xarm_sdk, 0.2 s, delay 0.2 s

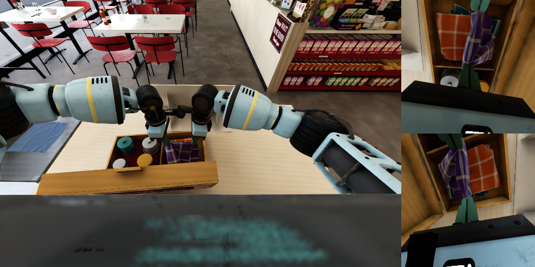R 452 25 137, -7 19 -98, 100 6 -6, 2. L 449 140 136, -4 -7 -100, -100 5 4, 2. Base. Head 0 52. Camera 102 0 626, 62 0 -78, 0 -100 0
right.set_servo_cartesian([452.0, 24.7, 137.4, -176.5, -11.4, 92.5])
right.set_gripper_position(15)
left.set_servo_cartesian([448.5, 140.2, 136.3, 177.7, -4.0, -92.7])
left.set_gripper_position(12)
base.move(0.0, 0.0, 0.0)
head.move(-0.1, 51.5)

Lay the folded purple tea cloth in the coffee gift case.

right.set_servo_cartesian([463.3, 25.7, 130.2, -178.3, -11.4, 92.8])
right.set_gripper_position(3)
left.set_servo_cartesian([459.2, 141.9, 129.6, 179.5, -4.0, -92.4])
left.set_gripper_position(0)
head.move(-0.3, 51.5)
